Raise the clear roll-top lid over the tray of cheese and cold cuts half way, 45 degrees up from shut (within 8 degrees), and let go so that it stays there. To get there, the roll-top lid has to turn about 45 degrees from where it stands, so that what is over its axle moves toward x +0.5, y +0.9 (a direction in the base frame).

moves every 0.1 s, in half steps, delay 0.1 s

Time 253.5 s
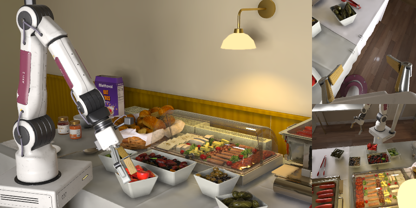C513 R476636579545586478491480402144

hold
R504500512500496500500
R513500530500492502500
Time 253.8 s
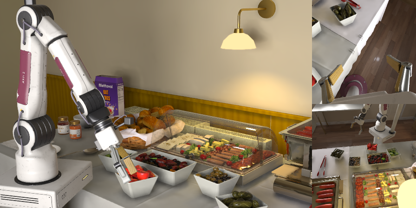C513 R476636579545586478491480402144

R523500559502484502500
R535500584503476504500
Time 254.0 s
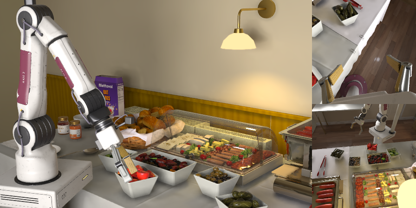C513 R477636583546587480495480402144

R543500609503470504500
R549498624503466506484
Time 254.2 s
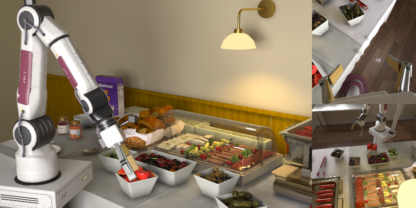C513 R480636588546587483500481402144

R553496633503464506500
R556494639505464505481
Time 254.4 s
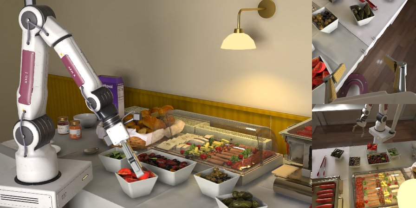C513 R483637597546588488510481402128

R556496643505464505500
R557498645505464505481
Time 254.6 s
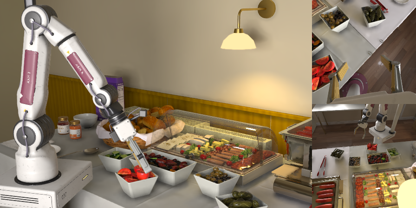C513 R487636608546589493519482404112

R557498645503464506500
R556498643503466504481
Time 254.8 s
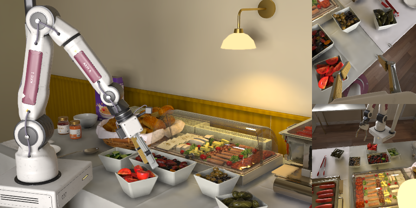C513 R492636619545589498529483406096

R554500643503468506500
R554500641503470506482
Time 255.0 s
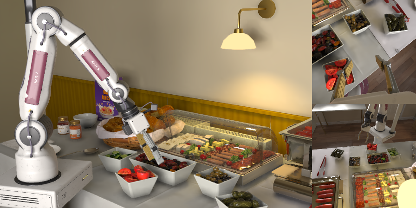C513 R496636630543590502538484409080

R554502641503470506500
R554502641503472506483
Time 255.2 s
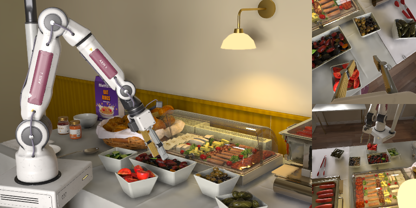C513 R500637641541591505545485412065

R554504641503474506500
R554506641503476506500
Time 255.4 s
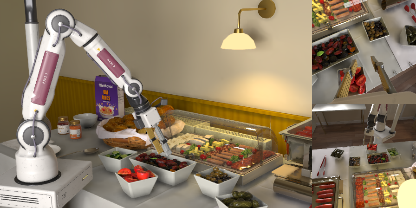C513 R505637652539592509552486416050

R554508639503478504500
R554510637503480504500
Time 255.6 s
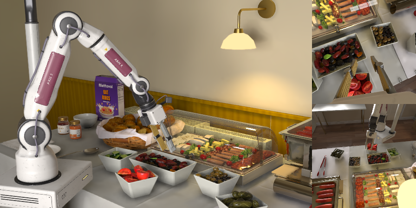C513 R509637663537592511557487419050

R556512637501480504500
R555516635501482506500
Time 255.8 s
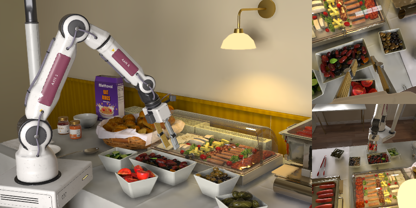C513 R513638673535593513562487422050

R554520629501484506500
R551522620501486504500
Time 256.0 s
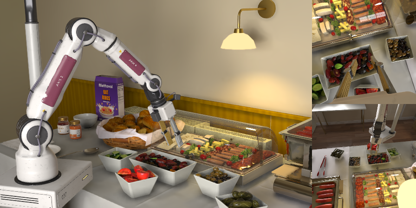C513 R517639684533593514566488426050

R546524602501490504500
R537524581500492502500
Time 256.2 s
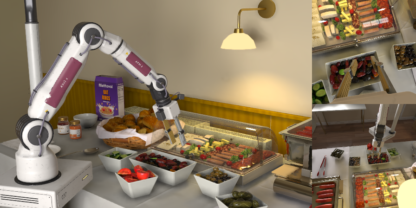C513 R521641694531594515569489428050

R529520558
R518516540502496500500
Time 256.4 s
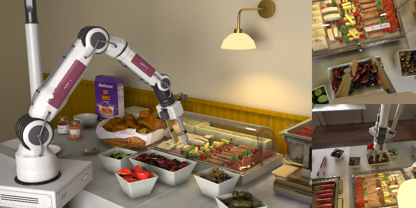C513 R524643700530594516570490429050

R512510523502498500500
R506506511
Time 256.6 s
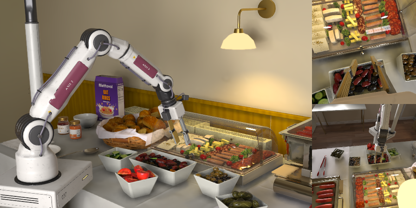C513 R526645704529594516571490430050

hold
hold
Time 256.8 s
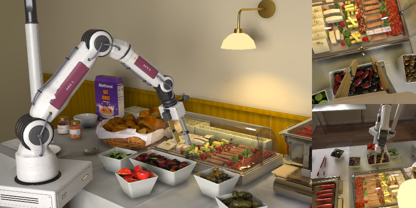C513 R526645704529594517571490430050

hold
R500504500
R505522507
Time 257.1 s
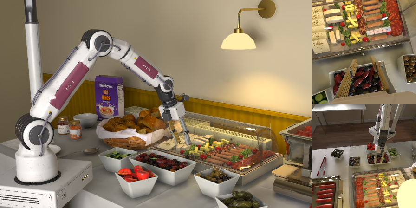C513 R526645704529594517571490430050

R512544512
R519572519500498500500
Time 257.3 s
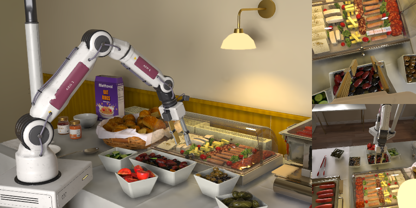C513 R526645704530594517571490430050

R525588520
R525588520
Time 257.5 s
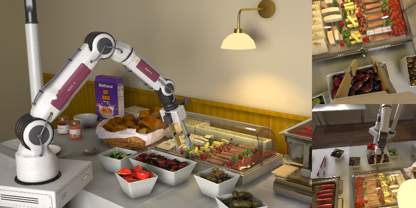C513 R528650706529594517571490430050

R523576517
R516554512
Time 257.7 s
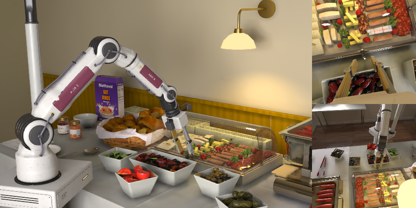C513 R530658707529594517572490431050

R511536506
R507520503
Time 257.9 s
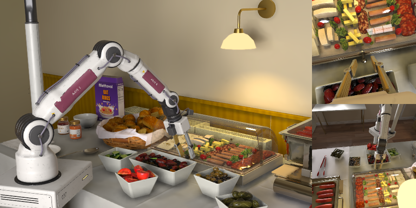C513 R532664709529594517572490431050

hold
hold
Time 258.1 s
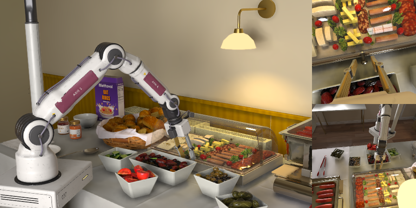C513 R532665709529594517572490431050

R500500500500500500460
R500500500500500500460
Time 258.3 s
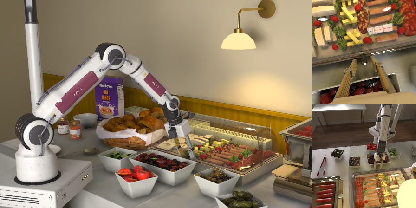C513 R532665709529594517572490431050

R500500500500500500460
R500500500500500500460
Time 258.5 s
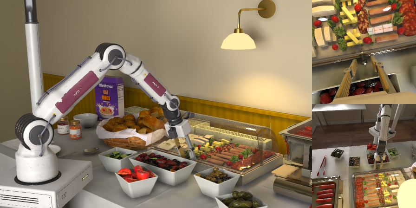C513 R532665709529594517572490431045

R500500500500500500477
hold
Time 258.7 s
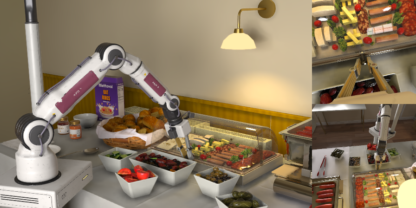C513 R532665709529594517572490431022

hold
hold
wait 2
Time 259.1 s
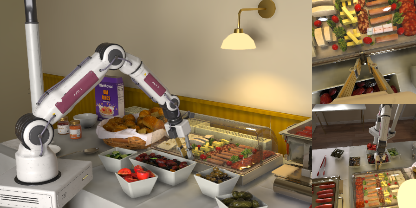C513 R532665709529594517572490431022

hold
R500490500
R500476502
R503456504
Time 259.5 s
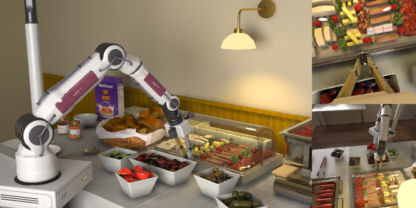C513 R532665709529594517572490431022

R507440507502500498500
R512426512
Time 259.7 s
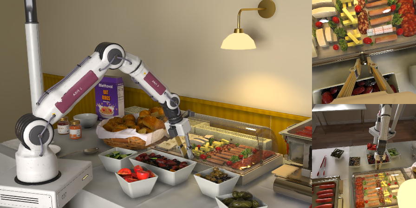C513 R532663709529594517572490431022

R517418518503500495500
R522416523
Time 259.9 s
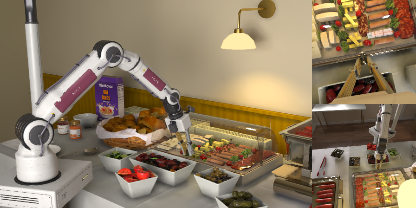C513 R533658710529594517572490431022

R526416526503500495500
R531420532
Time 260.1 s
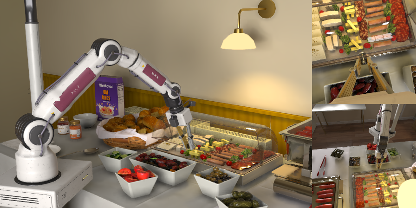C513 R534651711530594518572490431023

R536424535503500493500
R536432535
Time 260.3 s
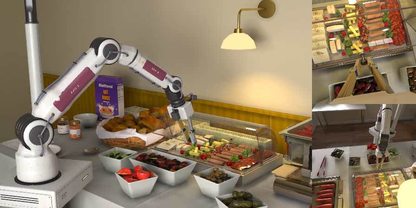C513 R536645713530594518572490431022

R533444533
R528458526501500496500
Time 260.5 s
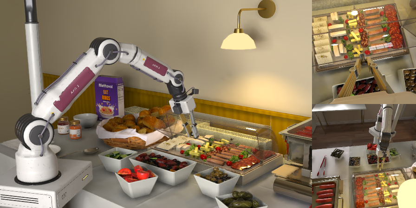C513 R539639716531593519572490431022

R521470521
hold
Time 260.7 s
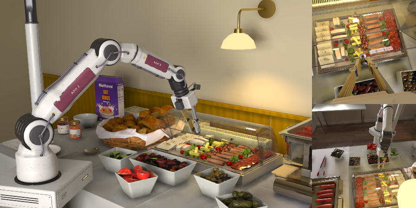C513 R542634719532593519572489431022

hold
R502498502502502498500
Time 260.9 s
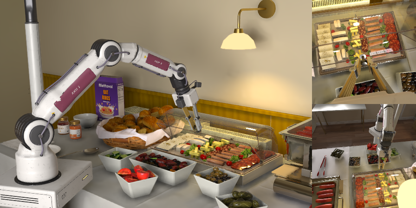C513 R543633720532593519572489431022

hold
hold
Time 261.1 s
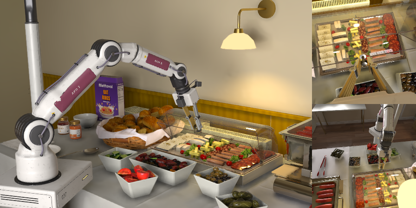C513 R543633720533593519572489431022

hold
R502500500500502500538
